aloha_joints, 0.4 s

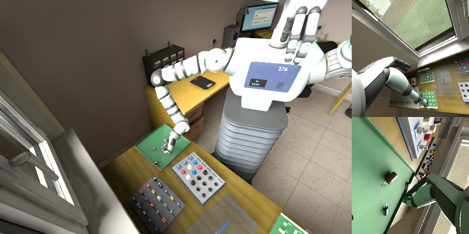R joints 21 74 -86 109 3 -81 84, 285 -472 54, 12 -78 -61, 93 30 -20, 0, tips 13 31 104, 15 40 104, 5 37 57. L joints 144 27 -83 58 146 -118 103, 399 -79 740, 0 0 -100, -100 0 0, 81, tips 13 10 103, 18 -89 104, 3 -90 105. Torso joints 400. Base. Camera 777 -187 875, -67 -25 -70, -30 95 -5
[2.518, 0.466, -1.441, 1.016, 2.554, -2.056, 1.797, 1.00, 0.013, 0.010, 0.103, 0.018, -0.089, 0.104, 0.003, -0.090, 0.105, 0.371, 1.290, -1.501, 1.909, 0.050, -1.406, 1.463, 0.00, 0.013, 0.031, 0.104, 0.015, 0.040, 0.104, 0.005, 0.037, 0.057, 0.400, 0.000, 0.000, 0.000]

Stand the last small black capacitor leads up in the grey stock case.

[2.519, 0.467, -1.441, 1.018, 2.555, -2.056, 1.798, 1.00, 0.013, 0.010, 0.103, 0.018, -0.089, 0.104, 0.003, -0.090, 0.105, 0.353, 1.303, -1.493, 1.908, 0.019, -1.395, 1.503, 0.00, 0.013, 0.032, 0.103, 0.014, 0.042, 0.104, 0.005, 0.037, 0.057, 0.400, 0.000, 0.000, 0.000]
